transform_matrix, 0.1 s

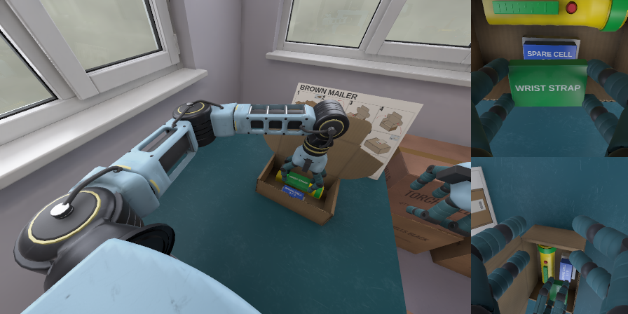R 469 -185 240, 34 2 -94, -94 -6 -34, 39, tips 19 -27 131, 19 28 131, -19 27 131, -19 -28 131. L 479 48 120, 0 0 -100, 6 -100 0, 63, tips 19 38 131, 19 -41 131, -19 -41 131, -19 39 131. Base. Head 35 46. Camera 120 45 533, 57 40 -72, 57 -82 0
right matrix: 0.062 -0.938 0.341 0.469 -0.998 -0.057 0.024 -0.185 -0.003 -0.342 -0.940 0.240; gripper: 0.039; thumb: 0.019 -0.027 0.131; index: 0.019 0.028 0.131; middle: -0.019 0.027 0.131; ring: -0.019 -0.028 0.131
left matrix: 0.998 0.057 0.002 0.479 0.057 -0.998 -0.004 0.048 0.002 0.004 -1.000 0.120; gripper: 0.063; thumb: 0.019 0.038 0.131; index: 0.019 -0.041 0.131; middle: -0.019 -0.041 0.131; ring: -0.019 0.039 0.131
base: 0.000 0.000 0.000
head: 0.607 0.803

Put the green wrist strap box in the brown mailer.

right matrix: 0.062 -0.938 0.342 0.469 -0.998 -0.058 0.023 -0.185 -0.002 -0.342 -0.940 0.240; middle: -0.019 0.028 0.131
left matrix: 0.998 0.057 0.002 0.479 0.057 -0.998 -0.003 0.048 0.002 0.003 -1.000 0.095; gripper: 0.048; thumb: 0.019 0.026 0.129; index: 0.019 -0.021 0.129; middle: -0.019 -0.022 0.129; ring: -0.019 0.022 0.129
